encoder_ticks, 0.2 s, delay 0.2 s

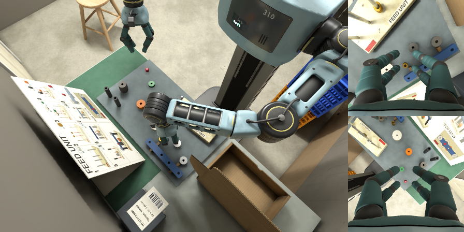R joints 57 81 -40 132 -82 84 -88, 399 -241 246, 25 28 -93, 74 -67 0, 25, tips 19 -20 131, 19 21 131, -19 21 131, -19 -21 131. L joints 80 8 -89 67 -96 96 110, 495 26 86, -14 11 -98, 63 78 0, 25, tips 19 21 131, 19 -21 131, -19 -21 131, -19 21 131. Torso joints 740. Base. Camera 673 217 847, -28 -28 -92, -73 69 1
2697,2975,1598,3552,1112,3004,1046,25,19,-20,131,19,21,131,-19,21,131,-19,-21,131,2960,2140,1039,2806,959,3135,3295,25,19,21,131,19,-21,131,-19,-21,131,-19,21,131,740,0,0,2048

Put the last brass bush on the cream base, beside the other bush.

2697,2975,1597,3552,1112,3004,1047,25,19,-20,131,19,22,131,-19,21,131,-19,-21,131,2914,2092,1041,2715,939,3069,3478,25,19,21,131,19,-21,131,-19,-21,131,-19,21,131,740,0,0,2048
